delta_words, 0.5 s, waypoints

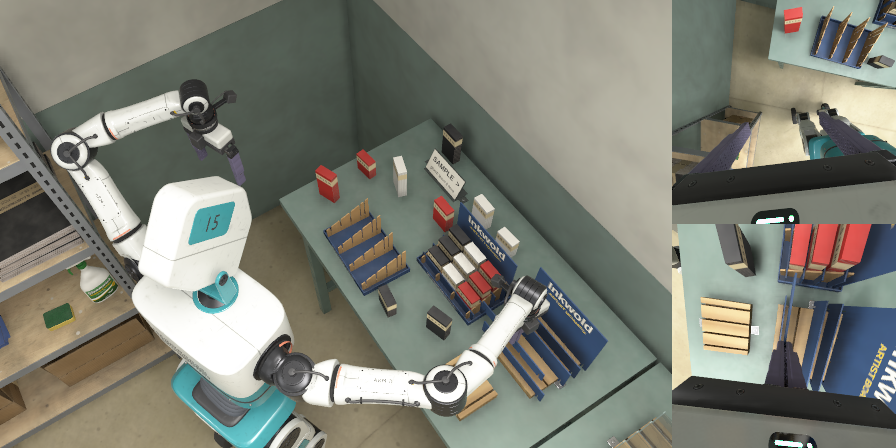R 324 1586 634, 1 100 0, 86 -1 52, 2. L -402 1304 1009, 0 100 0, 78 0 -63, 128. Base. Camera 1716, -7 84 53, 100 8 0

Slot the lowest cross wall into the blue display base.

R left 172 up 34 away 71 tipaway 0 close 2 L right 0 B500500500
